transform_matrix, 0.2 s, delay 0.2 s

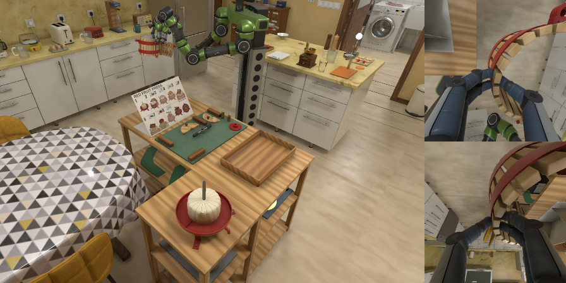R 595 -412 1097, 46 27 -85, -60 80 -7, 6, tips 0 -12 145, 12 10 146, -12 11 146. L 682 -28 1229, 20 -13 -97, 47 -86 22, 3, tips 0 9 145, 12 -11 145, -12 -11 145. Base. Camera 950 2036 1844, -27 -75 -60, -95 32 2
right matrix: -0.657 -0.598 0.459 0.595 -0.540 0.798 0.266 -0.412 -0.526 -0.073 -0.847 1.097; gripper: 0.006; thumb: 0.000 -0.012 0.145; index: 0.012 0.010 0.146; middle: -0.012 0.011 0.146
left matrix: 0.859 0.471 0.200 0.682 0.500 -0.855 -0.134 -0.028 0.108 0.216 -0.971 1.229; gripper: 0.003; thumb: 0.000 0.009 0.145; index: 0.012 -0.011 0.145; middle: -0.012 -0.011 0.145
base: 0.000 0.000 0.000

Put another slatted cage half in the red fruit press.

right matrix: -0.657 -0.598 0.459 0.594 -0.539 0.799 0.268 -0.411 -0.527 -0.071 -0.847 1.099; gripper: 0.000; thumb: 0.000 0.009 0.135; index: 0.012 -0.011 0.135; middle: -0.012 -0.013 0.132
left matrix: 0.859 0.470 0.203 0.681 0.501 -0.854 -0.138 -0.027 0.109 0.221 -0.969 1.231; gripper: 0.000; thumb: 0.000 -0.015 0.130; index: 0.012 0.008 0.136; middle: -0.012 0.008 0.137
base: -0.045 0.080 0.000
